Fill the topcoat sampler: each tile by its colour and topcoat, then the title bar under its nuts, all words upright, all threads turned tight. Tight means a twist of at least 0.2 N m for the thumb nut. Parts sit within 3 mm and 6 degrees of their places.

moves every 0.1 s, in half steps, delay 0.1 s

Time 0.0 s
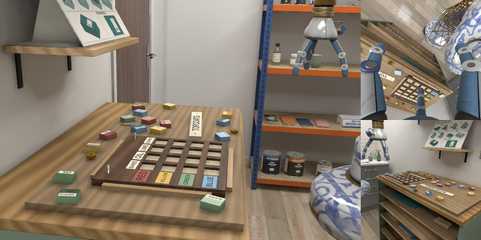C517 R598539528499600500501500400142t500418647i571541647m429541647e672502503

hold
B500498500
B502492498
B504484496
B506475495
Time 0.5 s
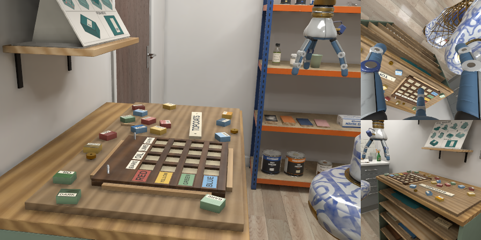C517 R598539530499600500500500400142t500418647i571541647m429541647e672502504

B507468494
B508462492
B509456491
B511450490
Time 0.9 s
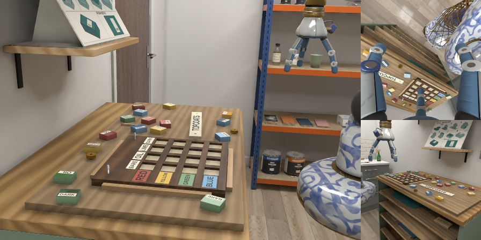C517 R596539546499600500498500400142t500418647i571541647m429541647e670502516

B512447489
B512444488
B512442488
B512441488
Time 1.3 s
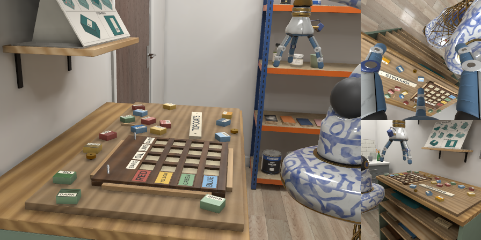C517 R594539570499600500495500400142t500418647i571541647m429541647e667502538

B512442488
B512444488
B511447489
B510452490
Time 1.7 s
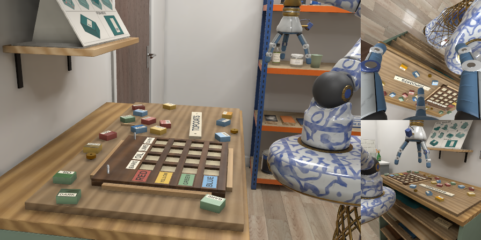C517 R593540597499600500491500400142t500418647i571541647m429541647e665502562

B510457491
B509462492
B507468494
B505476495
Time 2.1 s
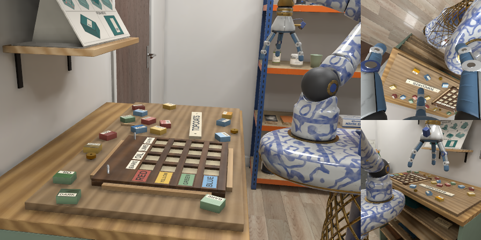C517 R593540616499600500489500401142t500418647i571541647m429541647e663502581

B503485497
B502493499
hold
hold
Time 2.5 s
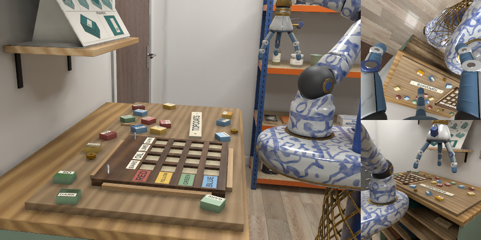C517 R593540622499600500488500401142t500418647i571541647m429541647e663502588

hold
hold
R497500499500506500500t500504500i497498500m503498500e496490491
R491500497500516500500t500509500i492495500m508495500e491472475
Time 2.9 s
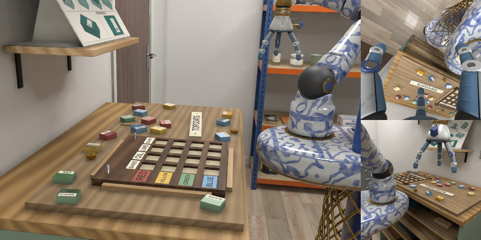C517 R593540622499600500487500401142t500418647i571541647m429541647e663502588

R479500490500538500500t500512500i490494500m510494500e478452459
R467498486500560500500t500510500i491495500m509495500e466444456
R457498483500580500500t500508500i491495500m509495500
R452500482500594500500t500506500i491495500m509495500
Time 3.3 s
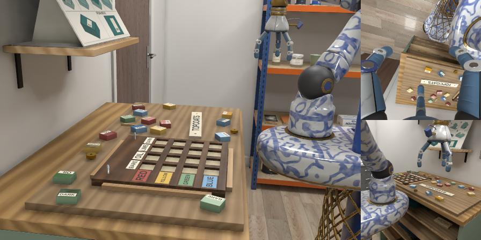C517 R587539620499600500455500411122t500431647i560534647m440534647e658493580

R450502478500598500500t500505500i491495500m509495500
R447506478500598500500t500506500i491495500m509495500
R448520479500598500500t500507500i491495500m509495500
R448536479501600502500t500507500i491495500m510495500e435462459
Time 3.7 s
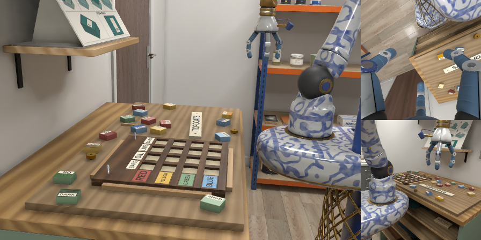C517 R576541615500600500407500464101t500438647i549528647m451528647e644480569

R448552479501600502500t500508500i490494500m510494500e434470465
R450562478498600501500t500508500i490494500m510494500e426472468
R450568478500598500500t500508500i490494500m510494500e422478473
R448568479501598502500t500508500i491495500m509495500
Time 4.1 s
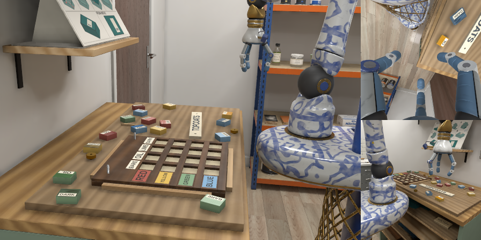C517 R565552611500600500408500538077t500448647i538522647m462522647e627472560

R448568479501600502500t500509500i495497500m505497500
R448568477501600502500t500512500i496498500m504498500
R448568477500598500500t500502499i497498499m503498499
R450566478501596502500t500507498i488493496m511493496
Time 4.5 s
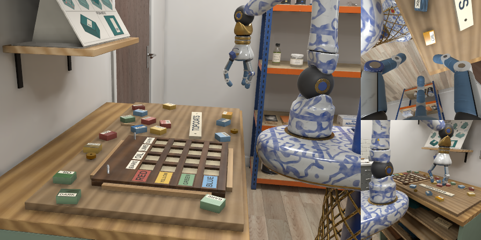C517 R554568606501600500458500591059t500460647i531518647m469518647e609469556

R455562482501586502500t500503500i499500500m501500500
R463554484501572502500t500506500i495497499m505497499
R475536488501548502500t500513497i489494496m511494496
R488518493501524502500t500502500i504502501m496502501
